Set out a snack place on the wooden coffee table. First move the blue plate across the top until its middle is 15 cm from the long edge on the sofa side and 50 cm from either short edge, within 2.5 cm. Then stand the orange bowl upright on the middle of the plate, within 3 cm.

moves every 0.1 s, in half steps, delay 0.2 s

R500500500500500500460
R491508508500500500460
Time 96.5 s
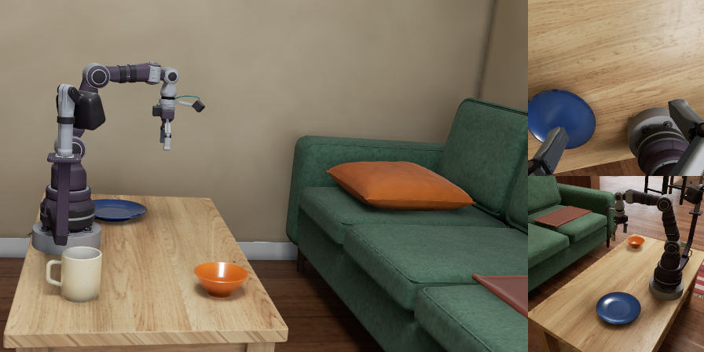C512 R443577686500600500525500403092e400532663

R478522520500500500460
R457540539
R442556555500500500460
R429568568501500501460
R423574573504500502460
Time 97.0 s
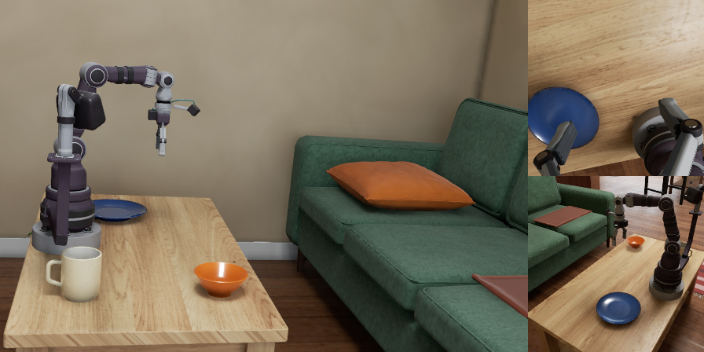C512 R438581691500600500525500403074e399532664

R419576574507500505460
R417578576511500506460
R419578577512500508460
R417578578512500508467
R420580576511500506500
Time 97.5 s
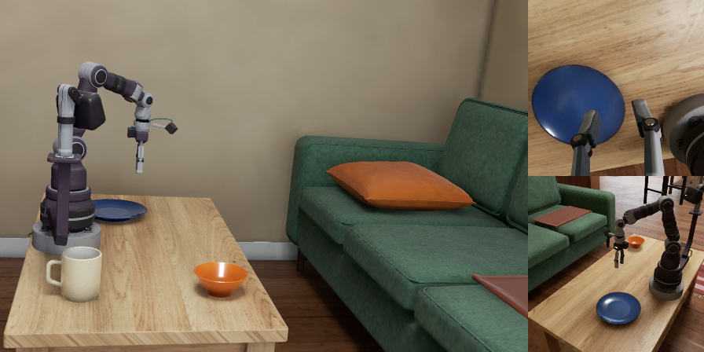C512 R421597706499600504525504403029e398532667

R426582570511500506500
R439586558510500505500
R454590545507500505500
R470586527
R484572515
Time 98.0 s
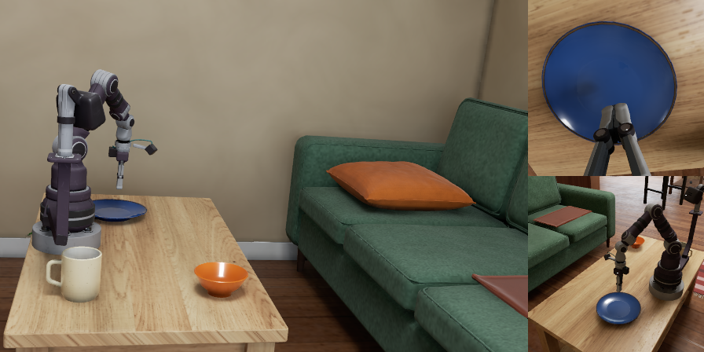C512 R405616721495599511525512404000e402537678

R494548505503500500500
R499524501
hold
hold
hold
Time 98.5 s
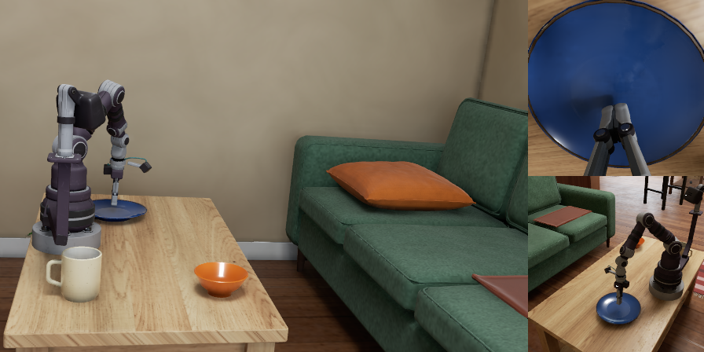C512 R402628724494599512525513404000e405545687

R498512504
R497524506
R497530506
R496528504
R497524503
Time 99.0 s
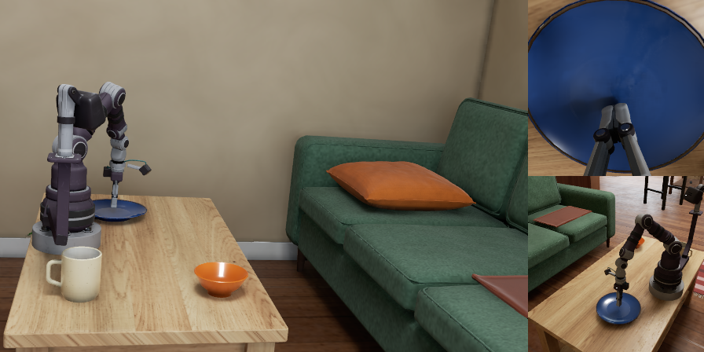C512 R402630725494599512525513404000e405546688

R501520499
R515512489
R531506477
R550506460
R565506446
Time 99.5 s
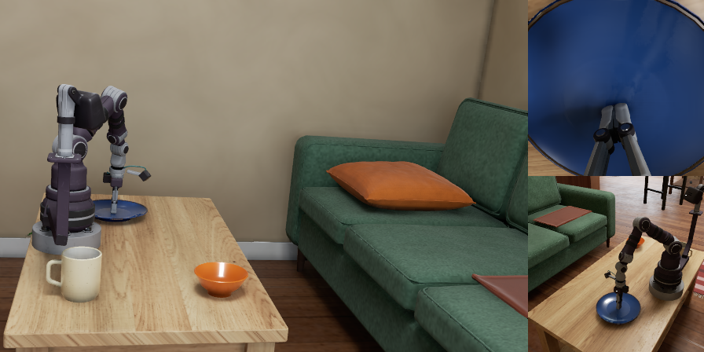C512 R403634724494599512525514404000e406549690

R575506437
R582506433
R584506432
R585506430
R584506429
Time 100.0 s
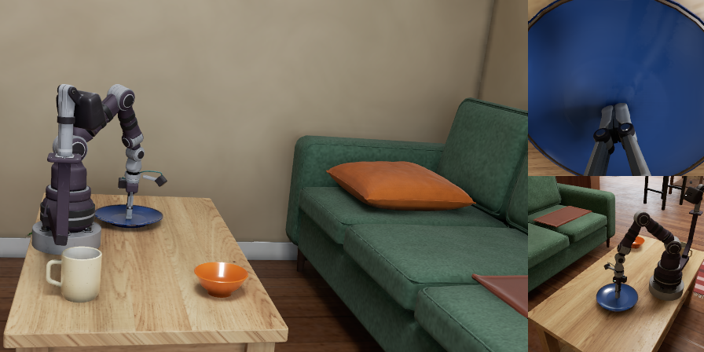C512 R418634713494599513525514404000e412546684

R587506429
R585508430
R585508430
R585506427
R587506429499502501500
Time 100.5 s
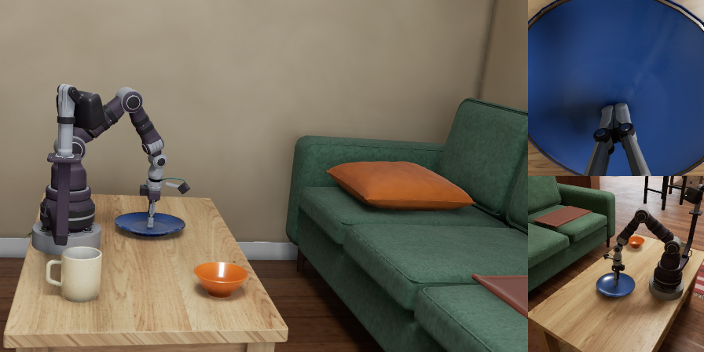C512 R436634698494599513525514404000e419547676

R587506429
R584508432
R578508434
R571508441
R556508452
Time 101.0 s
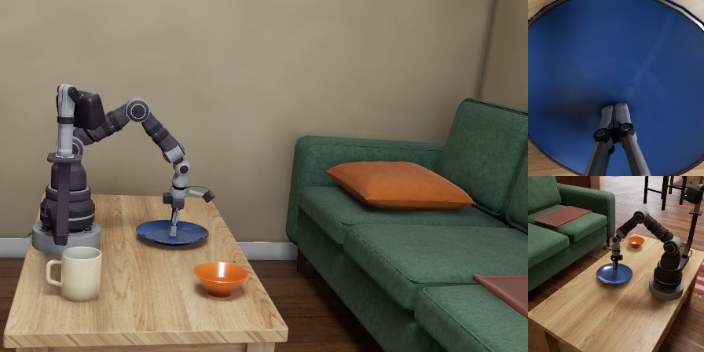C512 R454634683493599513525514404000e426551668

R543508464
R525508477
hold
hold
hold
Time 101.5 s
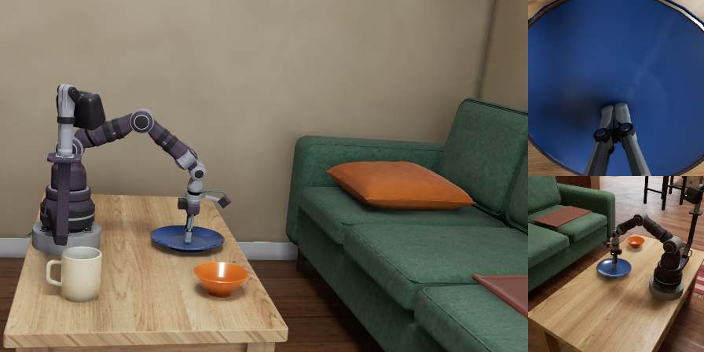C512 R464634675493599513525514404000e431557663

R500486497
R502464493499500499500
R504436483496494496500
R509424465490490492536
R513436440485482489500
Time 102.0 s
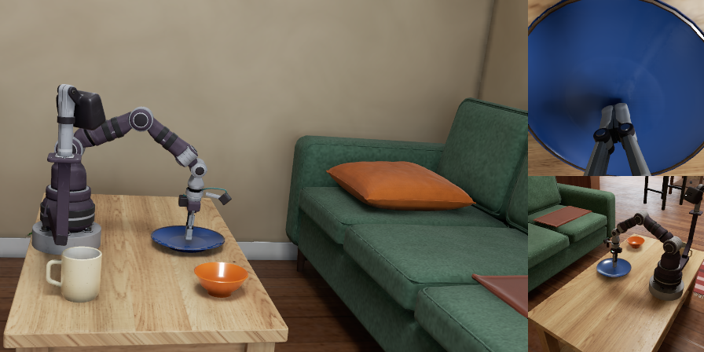C512 R464630674494599512525513404000e430556663

R515458419479476486500
R517480406474472483500
R519490402472472482500
R519496399472472482500
R520496398472472482500
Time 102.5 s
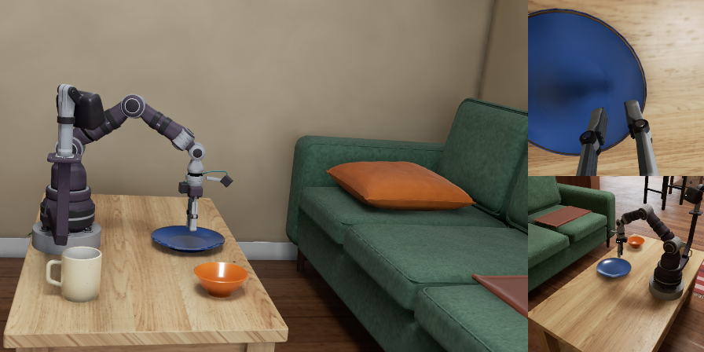C512 R467620659503600498540497408024e425548662

R520496398472470482500
R521496399472470482500
R520496400472470482500
R520496400474472480500
R519496402474472480500
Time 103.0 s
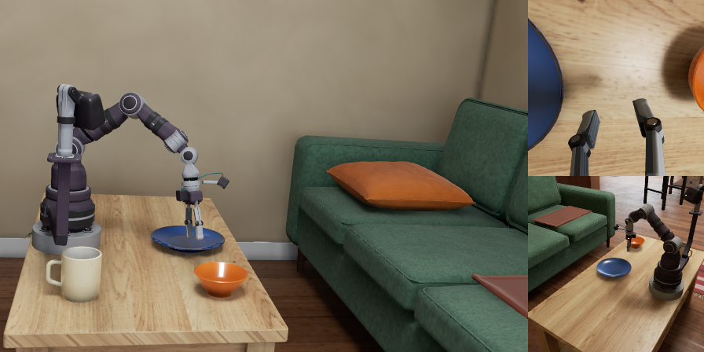C512 R472619637518596481557474422036e425548661

R518496407475474482500
R516498423478478485500
R511498441484484488500
R507498466490490492500
R503500486
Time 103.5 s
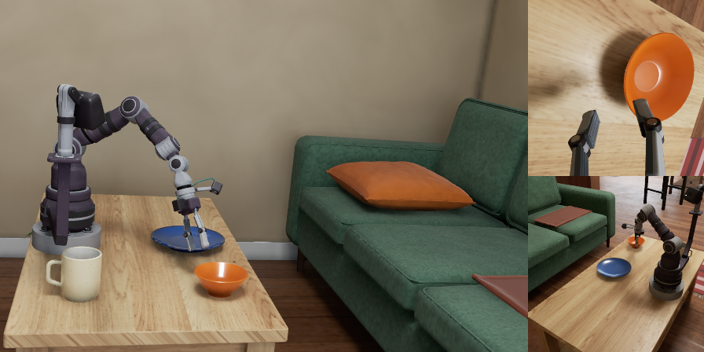C512 R475618618535588470566453441036e427550656

hold
hold
R500500500
R501502499
R507518493
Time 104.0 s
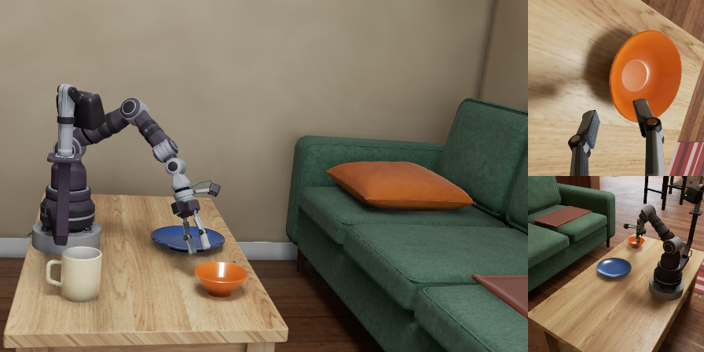C512 R476618615538587468567450444036e427551655

R516536488
R521548484
R521548484500500500482
R518540487
R515532489
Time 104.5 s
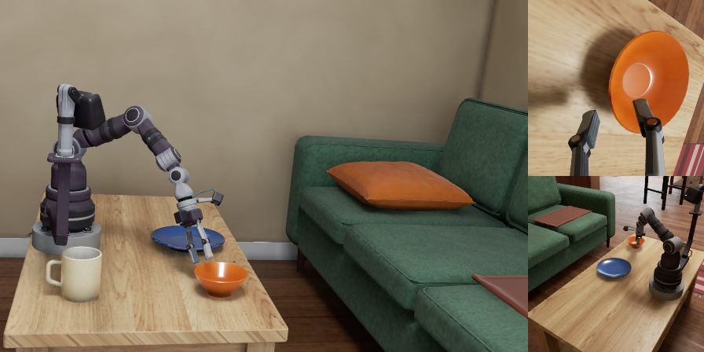C512 R479624613538587468567450444036e430555653

hold
hold
R500502500
R500500500500500500482
hold
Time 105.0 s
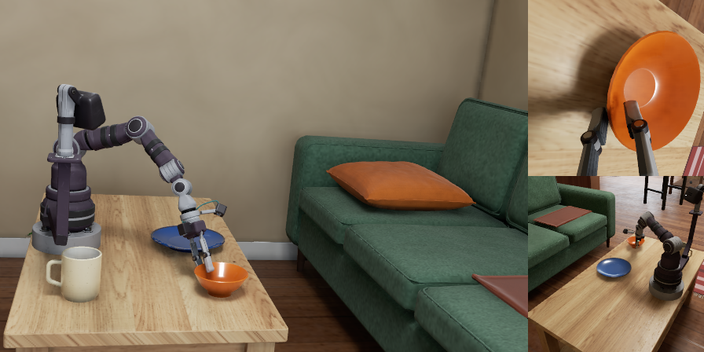C512 R481629611538587468567450444018e432561650

R500500500
hold
hold
hold
R500498500
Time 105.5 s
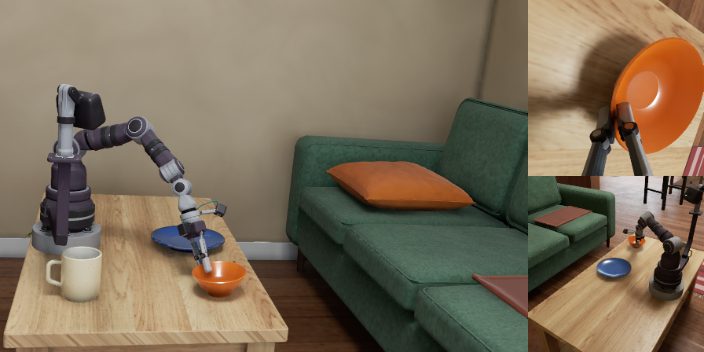C512 R481629611538587468567450444004e432561650

R498484504
R497466508
R495446513
R495436515
R497440514
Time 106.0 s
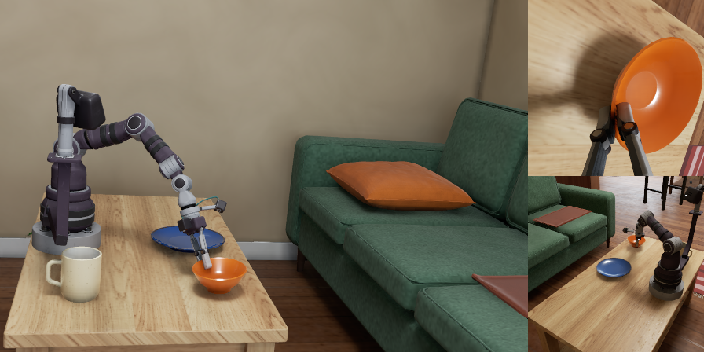C512 R481626612538587469567451444003e432559650

R497454511
R498472507
hold
hold
hold
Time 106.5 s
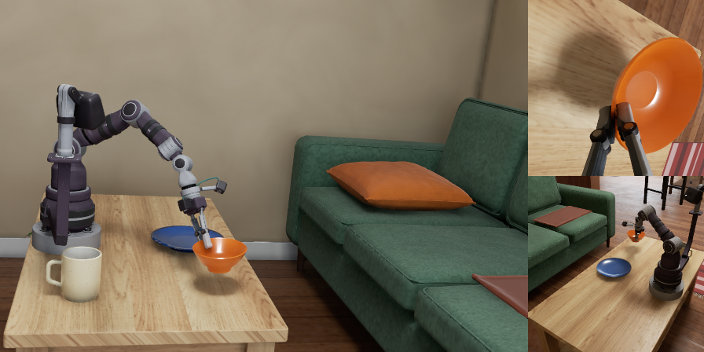C512 R480615614538587469567451444003e428552653

R492500518497498500500
R484498542497496500500
R473498571499494501500
R465498592500492503500
R457498607498492504500
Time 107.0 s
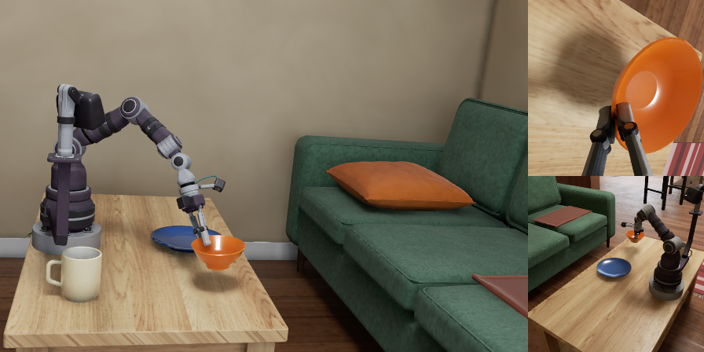C512 R478615619538587468567450446003e427550656

R454498615498490504500e453468564
R454498618498490504500
R454498618498490504500
R452498620498490504500
R452498620498488504500
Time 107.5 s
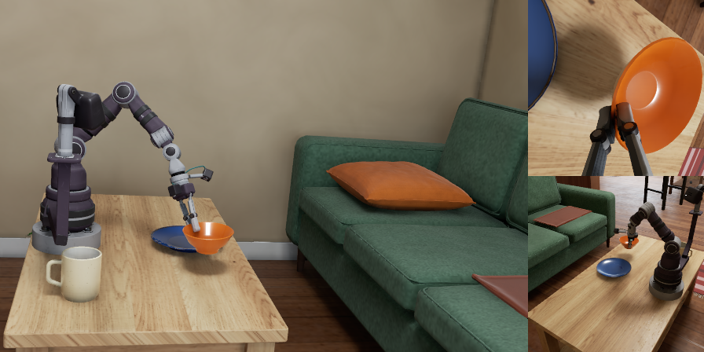C512 R468615645538587470573451451003e416542671

R452498620500488506500
R454498618501490504500
R454502615500490503500
R457508610500490503500
R465526589
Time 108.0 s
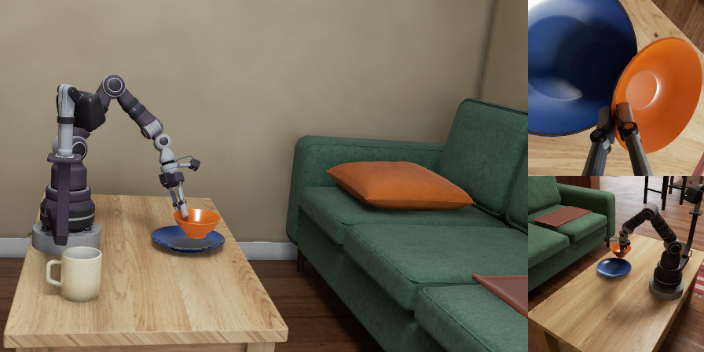C512 R458614668537588472577454457003e408539677

R474542567500494503500
R484550539
R492546521
R497536506
R499526501
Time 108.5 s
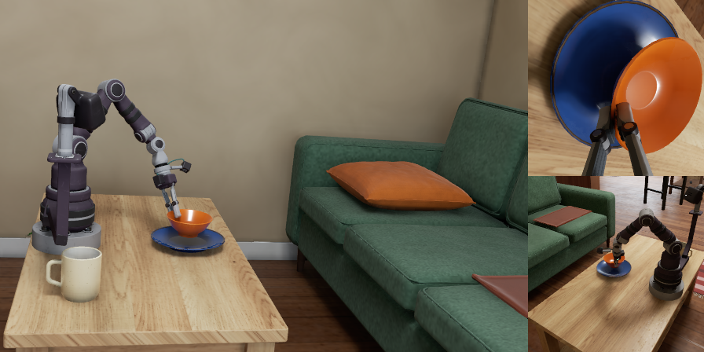C512 R452622684537589474580455461003e405543685

R500514500
hold
hold
hold
R500502500500500500516
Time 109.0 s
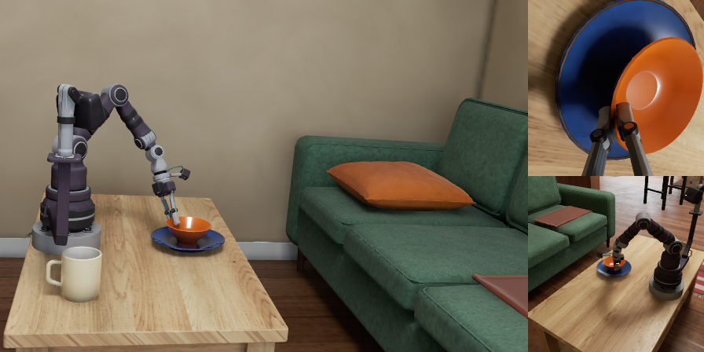C512 R452626684537589473580455461003e407546687

hold
hold
hold
hold
hold
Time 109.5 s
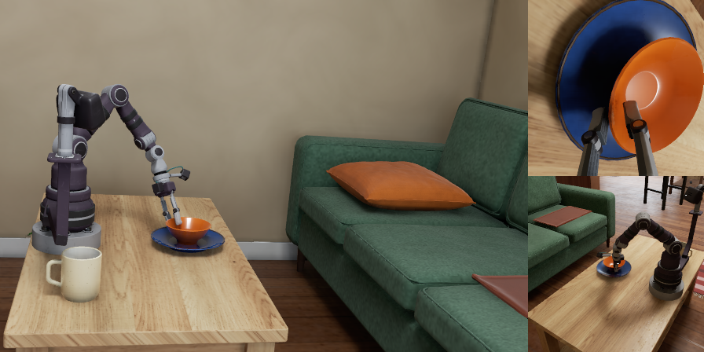C512 R452626684537589473580455461021e407546687

R496490504500500500513
R488472508
R482446513503500506521
R482422513508500512500
R485406511513500520529
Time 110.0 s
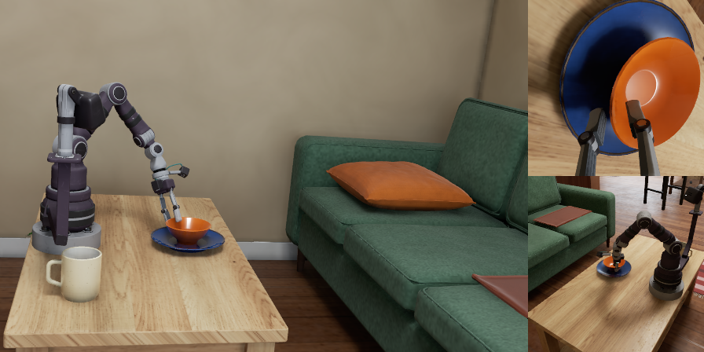C512 R451623685537589474580455461023e406545687

R491402505519500526500
R497410503520500528519
R500428500516500523500
R500452500512500516500
R499474499
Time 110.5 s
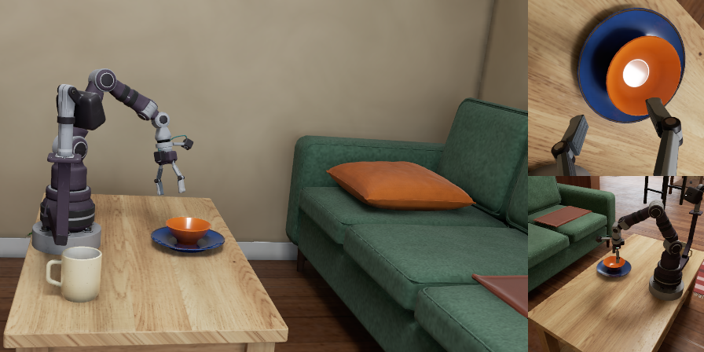C512 R448604687522596484586473457060e401536675

R500490500
hold
hold
hold
hold
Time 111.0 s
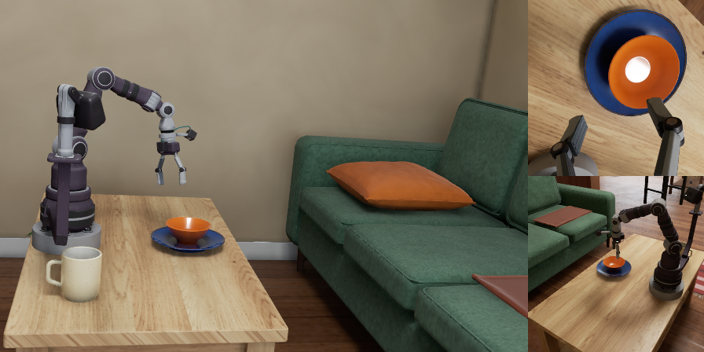C512 R448599687517598488587479456060e401534672

hold
hold
hold
hold
hold
